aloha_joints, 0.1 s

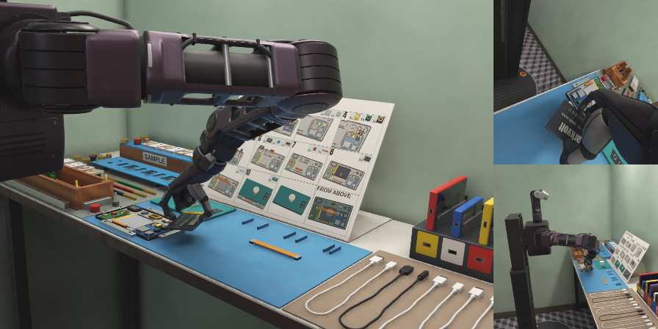R joints 90 33 -115 108 105 -43 -47, 392 -19 40, 4 -11 -99, -32 94 -12, 33, tips 13 8 93, 13 71 93, 5 38 52, -9 36 47, -19 35 43. Torso joints 643. Base. Camera -247 -711 387, 74 63 -24, 65 -76 3
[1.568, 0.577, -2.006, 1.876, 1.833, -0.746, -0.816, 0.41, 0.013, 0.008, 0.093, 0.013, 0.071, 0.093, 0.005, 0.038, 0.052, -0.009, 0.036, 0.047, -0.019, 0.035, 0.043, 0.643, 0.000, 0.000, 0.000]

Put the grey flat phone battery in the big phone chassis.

[1.528, 0.491, -1.948, 1.792, 1.915, -0.847, -0.998, 0.23, 0.013, 0.023, 0.090, 0.015, 0.056, 0.089, 0.005, 0.038, 0.052, -0.009, 0.036, 0.048, -0.018, 0.035, 0.044, 0.643, 0.000, 0.000, 0.000]
